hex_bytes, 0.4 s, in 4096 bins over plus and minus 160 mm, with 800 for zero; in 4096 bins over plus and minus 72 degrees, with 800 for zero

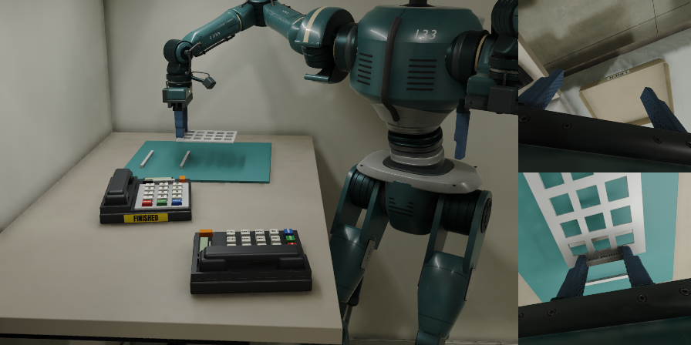R -205 397 1548, 1 100 0, -6 0 -100, 49. L 366 259 857, 0 100 0, 79 0 -61, 110. Base. Camera 497, 0 32 95, 100 -1 0

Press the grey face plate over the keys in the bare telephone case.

994D1E7F180A7FC7CEA60800800800800800800000800800800
